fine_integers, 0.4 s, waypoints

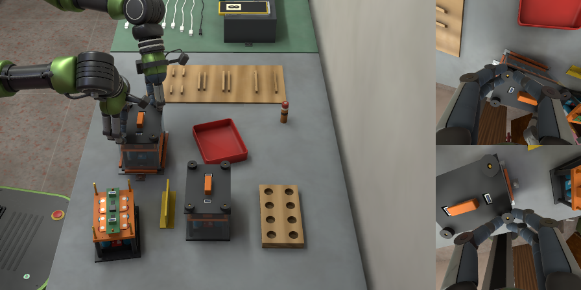R 572 -144 118, 0 -1 -100, -1 -100 1, 7, tips 0 -16 143, 12 13 146, -12 3 144. L 629 -12 117, -1 2 -100, 45 -89 -2, 9, tips 0 15 144, 12 -10 146, -12 -12 146. Base. Camera 983 -1059 1004, -14 71 -69, 98 19 0
57193,-14353,11775,31307,-179,-71,719,0,-1631,14321,1151,1305,14627,-1152,290,14389,62855,-1206,11733,-30358,-7193,7,929,0,1511,14423,1152,-1022,14566,-1151,-1235,14587,0,0,0

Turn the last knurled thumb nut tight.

57486,-14368,11830,27397,-15306,26,0,0,-349,13788,1151,-114,14029,-1151,-291,14149,62731,-1235,11827,-29986,9284,15,0,0,87,13805,1152,149,14071,-1151,5,14056,-2,0,3
